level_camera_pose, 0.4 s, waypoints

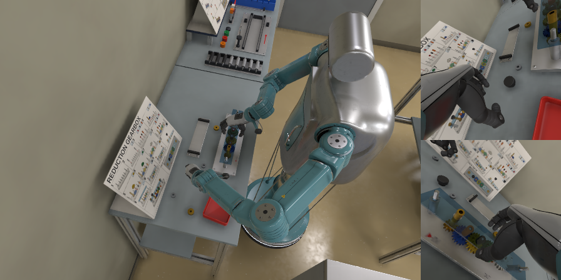R 158 1084 785, 0 100 1, -97 0 23, 60, tips 16 9 125, 21 84 125, 4 85 126. L -10 1104 543, 0 100 0, 56 0 -83, 29, tips 16 -17 108, 16 -78 109, 6 -44 74. Base. Camera 1180, 4 82 56, 100 -5 0
R539771446500600501403500523060t500500500i500500500m500500500 L497776386500600500556500417029t500500500i500500500m500500500 B500500500

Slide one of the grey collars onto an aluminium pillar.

R543764457500600501400500505068t500496500i500504500m500503500 L479788378500600500548500412022t500495498i501504497
